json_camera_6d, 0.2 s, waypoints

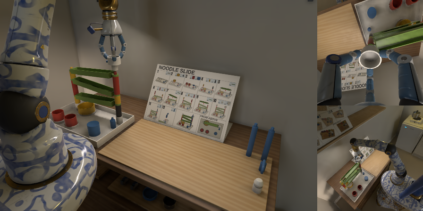R -195 -213 897, 0 90 43, -25 -42 87, 50, tips 0 -33 146, 28 16 145, -29 16 146. Base. Camera 554, 0 -90 -44
{"arm": {"position": [-0.195, -0.213, 0.897], "rotation": [-0.969, 0.109, -0.221, -0.246, -0.418, 0.875], "gripper": 0.050, "thumb": [0.000, -0.033, 0.146], "index": [0.028, 0.016, 0.145], "middle": [-0.029, 0.016, 0.146]}, "base": [0.000, 0.000, 0.000]}

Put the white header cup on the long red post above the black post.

{"arm": {"position": [-0.195, -0.209, 0.900], "rotation": [-0.969, 0.108, -0.220, -0.246, -0.420, 0.874], "gripper": 0.035, "thumb": [0.000, -0.018, 0.141], "index": [0.010, 0.005, 0.138], "middle": [-0.009, 0.004, 0.138]}, "base": [0.000, 0.000, 0.000]}
